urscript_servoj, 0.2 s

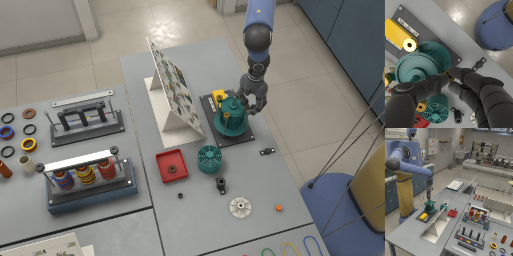R joints 92 54 -114 123 -71 -10 29, 582 -299 202, -1 0 -100, -61 79 1, 0, tips 0 -11 175, 15 9 178, -15 10 178. Torso joints 901. Base. Camera 1033 484 1357, -15 -54 -83, -96 27 0
servoj([1.6117, 0.9392, -1.9850, 2.1493, -1.2351, -0.1818, 0.5117])
rq_move(255)
set_thumb([0.000, -0.011, 0.175])
set_index([0.015, 0.009, 0.178])
set_middle([-0.015, 0.010, 0.178])
set_torso([0.901])
set_base([0.000, 0.000, 0.0000])

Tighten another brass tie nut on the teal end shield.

servoj([1.6055, 0.9412, -1.9704, 2.1493, -1.2487, -0.1832, 0.9487])
set_thumb([0.000, -0.005, 0.172])
set_index([0.015, 0.002, 0.175])
set_middle([-0.015, 0.003, 0.175])
set_torso([0.899])
